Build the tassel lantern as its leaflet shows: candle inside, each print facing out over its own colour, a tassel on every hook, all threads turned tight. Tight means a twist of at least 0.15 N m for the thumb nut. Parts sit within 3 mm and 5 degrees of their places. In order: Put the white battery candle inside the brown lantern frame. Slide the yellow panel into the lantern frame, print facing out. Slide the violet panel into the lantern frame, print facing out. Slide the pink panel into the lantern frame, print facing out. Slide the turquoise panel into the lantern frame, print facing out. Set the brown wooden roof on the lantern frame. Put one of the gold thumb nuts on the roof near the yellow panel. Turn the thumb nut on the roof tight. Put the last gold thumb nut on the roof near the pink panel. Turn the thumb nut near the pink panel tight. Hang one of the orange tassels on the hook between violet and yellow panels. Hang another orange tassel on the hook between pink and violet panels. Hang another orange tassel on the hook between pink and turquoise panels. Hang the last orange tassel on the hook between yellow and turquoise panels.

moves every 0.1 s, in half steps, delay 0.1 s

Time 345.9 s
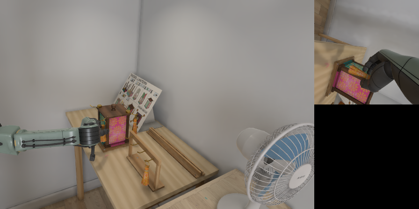C522 R447628464543539581411507544028t519533649i531579650m508580650r486548579e366598392

R491496480
R483490460t500502500i500499500m500498500
R483472450t500503500m500499500
R493460448500504500500t501507498i500497499m500497499r500500498
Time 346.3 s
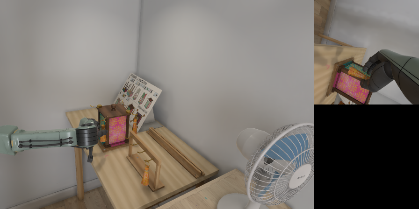C522 R445627460543539581411507544027t519533649i531579650m508579650r486548579e363598392

R523474441496510499500t500501500i500499500m500499500r500500501
R555494433494516499500t500499500r500500501
R572506430494520499500
R576510429494520499500
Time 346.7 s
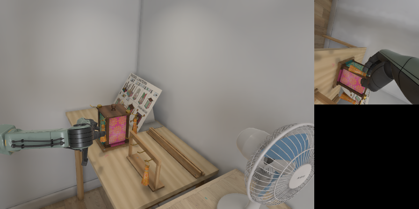C522 R450621447549541577414508550022t520536648i531578650m508577650r486548580e364598394

R577512427494522501500
R577512427494522499500
R576512429494522499500
R576512429492522499500
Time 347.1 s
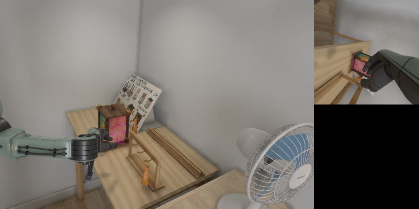C522 R467624431560543568422510562023t520535648i531578650m508577650r486548580e374598393

R577512427492522499500
R574512428494522499500
R572512430494522499500
R566510437494520499500
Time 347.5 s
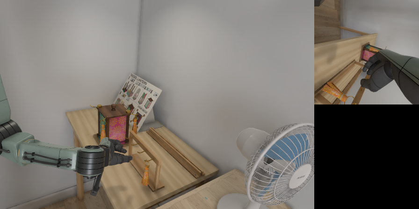C522 R483627414570545556433514573023t520535648i531578650m508577650r486548580e385598390

R552506451494516501500
R537504466496512501500
R517502485498506500500
R505502497
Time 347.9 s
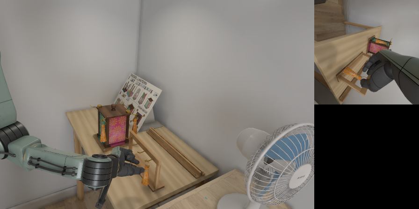C522 R495629403575547546441516579023t520535648i531578650m508577650r486548580e392597386

hold
hold
R503520505
R506538511
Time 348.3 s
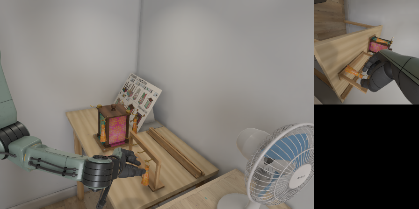C522 R496629402576547545442517580023t520535648i531578650m508577650r486548580e393597386

R511542518
R516536521
R520524526
R521512528
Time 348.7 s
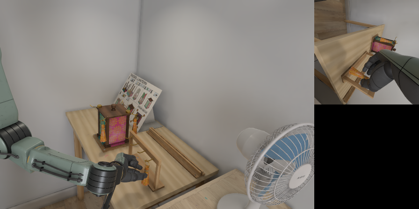C522 R499637406576547545442516580023t520535648i531578650m508577650r486548580e394596386

R518504524
R513500519
hold
R502500502
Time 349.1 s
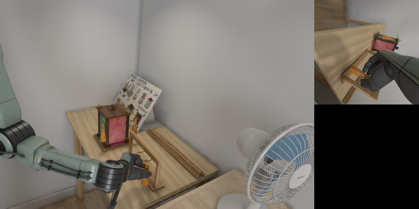C522 R502639411576547545442517580023t520535648i531578650m508577650r486548580e396596387

R500500500
hold
Ri500499500m500498500
Rt500504500i500495500m500495500
hold
Ri500495500m500495500
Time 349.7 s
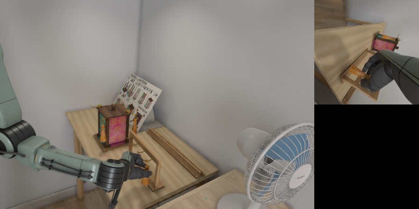C522 R503639412576547545442517580021t520536648i531576650m508575650r486548580e396596387

Rt500503500i500495500m500495500
Rt500498500i500499500m500495500
Ri500501500m500495500
Rm500495500
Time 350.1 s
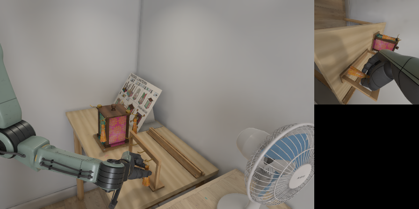C522 R503639412576547545442517580014t519537649i531572650m508569650r486548580e396596387

Rm500495500
Rt500504499i500497499m500499499r500500499
Rt501509498i499495498m500499498r500500497
Ri499495499r500500496
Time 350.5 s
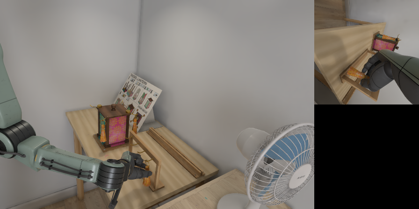C522 R503639412576547545442517580015t520535649i531573650m508565650r486548580e396596387

Rm499497499
Rt500506499m499497499r500500497
Rr500500497
Rt500507499i500496499m500496498r500500497
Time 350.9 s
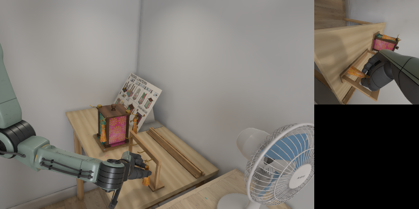C522 R503639412576547545442517580011t520538648i531571650m508566650r486548576e396596387

Rr500501497
R500498500r500501497
R496488497r500501497
R493480495t501508498r500501497
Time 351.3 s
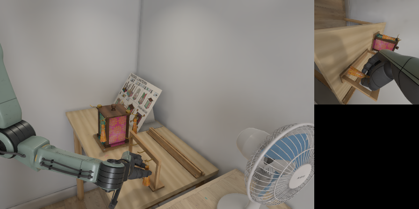C522 R503639412576547545442517580011t519538649i531570650m508566650r486549572e396596387

R482478489r500501497
R470480486498500500500i499496499r500501498
R458482494494498501500r500502498
R449484511489496504500t501510497i499495498m500495498r500501499
